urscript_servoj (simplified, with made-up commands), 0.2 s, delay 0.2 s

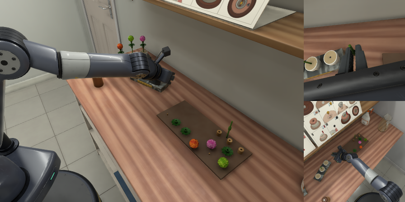R joints -37 43 64 38 30 130, 579 475 105, 39 68 -62, 87 -50 0, 8. Torso joints 274. Base. Camera 653 -194 568, -17 73 -66, 98 19 -4
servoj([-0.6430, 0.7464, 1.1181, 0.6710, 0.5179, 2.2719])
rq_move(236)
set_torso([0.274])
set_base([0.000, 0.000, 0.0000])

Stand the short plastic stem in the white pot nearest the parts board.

servoj([-0.7641, 0.7535, 1.1170, 0.6450, 0.4854, 2.3166])
rq_move(241)
